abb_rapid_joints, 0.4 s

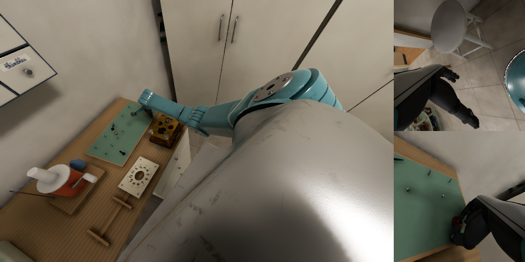R joints 41 15 -14 58 -1 -58 37, 627 -336 768, 0 0 -100, 89 -45 0, 7, tips 17 31 106, 18 63 107, 6 43 74. L joints -17 36 -35 101 7 -83 80, 103 306 611, -63 -10 -77, -52 -68 51, 96, tips 15 12 123, 21 -106 124, 4 -106 125. Torso joints 321. Base. Camera 103 -59 1365, 31 -46 -83, -83 -56 0
T_ROB_R: MoveAbsJ [40.6,14.9,-14.4,58.0,-0.8,-58.0,36.6], vmax, fine, tool0;
T_ROB_R: g_MoveTo 7.5;
T_ROB_R: Set_thumb [17.2,30.8,106.2];
T_ROB_R: Set_index [17.8,63.1,107.3];
T_ROB_R: Set_middle [6.2,43.5,73.9];
T_ROB_L: MoveAbsJ [-16.8,36.3,-34.5,100.9,7.2,-82.7,80.1], vmax, fine, tool0;
T_ROB_L: g_MoveTo 96.0;
T_ROB_L: Set_thumb [15.2,11.9,123.1];
T_ROB_L: Set_index [21.2,-105.6,124.2];
T_ROB_L: Set_middle [4.1,-106.2,125.3];
Set_torso [321.2];
Set_base [0.0,0.0,0.0];

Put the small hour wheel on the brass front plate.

T_ROB_R: g_MoveTo 1.0;
T_ROB_R: Set_thumb [17.2,34.2,106.2];
T_ROB_R: Set_index [17.9,57.8,107.4];
T_ROB_R: Set_middle [6.3,43.6,73.3];
